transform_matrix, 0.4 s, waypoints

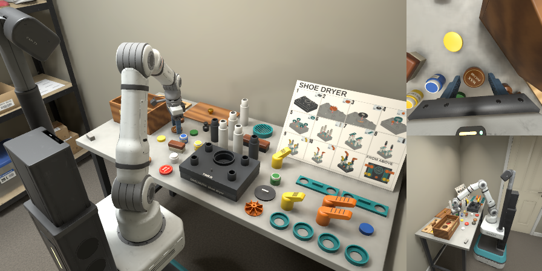R 490 240 26, 1 1 -100, 50 87 1, 65. Base. Camera -309 -631 752, 62 55 -55, 64 -77 -4
matrix: -0.868 0.496 0.009 0.490 0.496 0.868 0.006 0.240 -0.005 0.009 -1.000 0.026; gripper: 0.065
base: 0.000 0.000 0.000

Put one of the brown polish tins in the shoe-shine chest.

matrix: -0.868 0.496 0.009 0.491 0.496 0.868 0.006 0.240 -0.005 0.009 -1.000 0.026; gripper: 0.039
